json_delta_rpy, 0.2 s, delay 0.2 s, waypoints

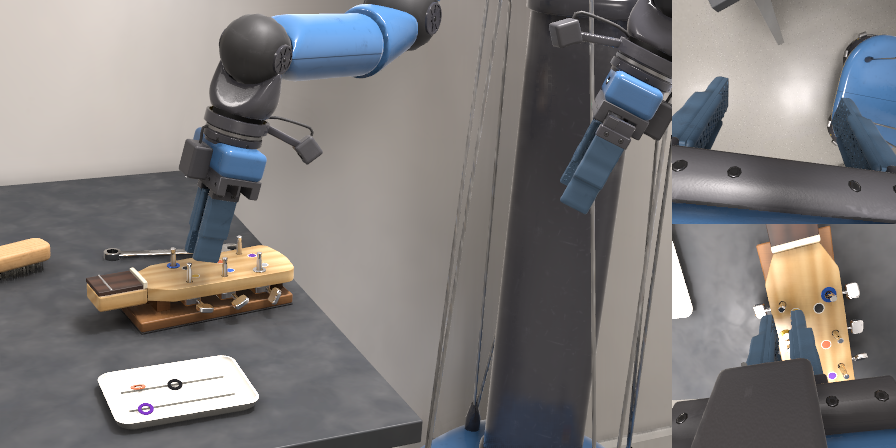R 474 -389 84, 16 -20 -97, -77 -64 0, 14. L 459 3 195, 13 -37 -92, -99 -1 -13, 94. Camera 1561 -28 560, -91 -18 -36, -21 98 5

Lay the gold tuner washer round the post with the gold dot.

{"right": {"position": {"x": 1.1, "y": -0.3, "z": 3.6}, "rotation": {"roll": -0.3, "pitch": -0.3, "yaw": 0.0}}, "left": {"position": {"x": -0.2, "y": 0.0, "z": 0.1}}}
